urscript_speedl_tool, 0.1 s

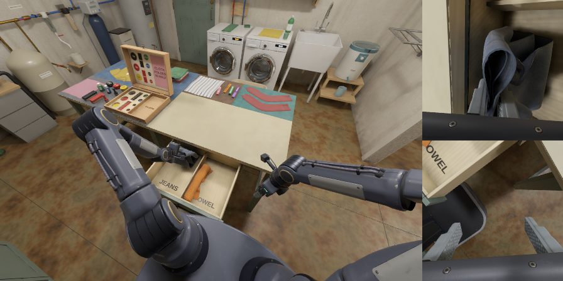R 227 620 254, -9 99 14, 81 -1 58, 90. L -190 769 558, 28 72 63, -29 69 -66, 14. Base. Head 24 50. Camera 1564, 0 77 64, 100 0 0

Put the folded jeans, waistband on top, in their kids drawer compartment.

speedl(in_tool([0.000, 0.000, 0.000, 0.00, 0.00, 0.00]), a=5) # right
rq_move(46) # right
speedl(in_tool([0.001, 0.021, -0.010, 0.00, 0.00, 0.00]), a=5) # left
rq_move(237) # left
set_base([0.000, 0.000, 0.00])
set_head([0.00, 0.00])
